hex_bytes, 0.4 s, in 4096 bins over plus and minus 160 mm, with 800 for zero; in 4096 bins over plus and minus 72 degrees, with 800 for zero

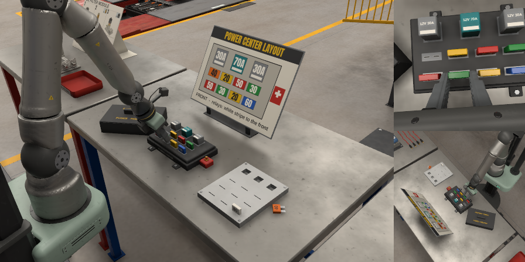R -150 707 1072, 32 90 28, 65 0 -76, 28. Base. Camera 767, -3 54 84, 100 5 0

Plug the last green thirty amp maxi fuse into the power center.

7C18038A0800800800FFF800800800
